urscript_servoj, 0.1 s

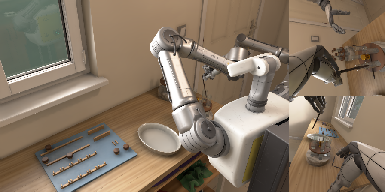R joints 60 85 -49 93 142 -76 -45, 560 -367 1025, -25 28 -93, 35 92 18, 104, tips 9 -10 133, 25 112 135, 6 113 135, -11 113 131. L joints 126 23 -81 126 77 -98 72, 453 -115 1148, 41 55 -73, -76 65 6, 0, tips 18 -42 122, 19 -60 124, 7 -48 73, -10 -44 65. Torso joints 663. Base. Camera -424 741 1799, 73 -42 -54, -51 -86 -1
servoj([1.0405, 1.4752, -0.8525, 1.6204, 2.4791, -1.3274, -0.7817]) # right
rq_move(0) # right
set_thumb([0.009, -0.010, 0.133]) # right
set_index([0.025, 0.112, 0.135]) # right
set_middle([0.006, 0.113, 0.135]) # right
set_ring([-0.011, 0.113, 0.131]) # right
servoj([2.2036, 0.3999, -1.4120, 2.1906, 1.3426, -1.7174, 1.2530]) # left
rq_move(255) # left
set_thumb([0.018, -0.042, 0.122]) # left
set_index([0.019, -0.060, 0.124]) # left
set_middle([0.007, -0.048, 0.073]) # left
set_ring([-0.010, -0.044, 0.065]) # left
set_torso([0.663])
set_base([0.000, 0.000, 0.0000])

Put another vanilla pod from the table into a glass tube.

servoj([1.0400, 1.4760, -0.8521, 1.6205, 2.4800, -1.3276, -0.7824]) # right
set_middle([0.007, 0.113, 0.135]) # right
servoj([2.3326, 0.3204, -1.5588, 2.2329, 1.2712, -1.7371, 1.3710]) # left
set_thumb([0.017, -0.046, 0.121]) # left
set_index([0.020, -0.056, 0.122]) # left
set_ring([-0.011, -0.044, 0.065]) # left
set_base([0.000, 0.000, -0.0002])
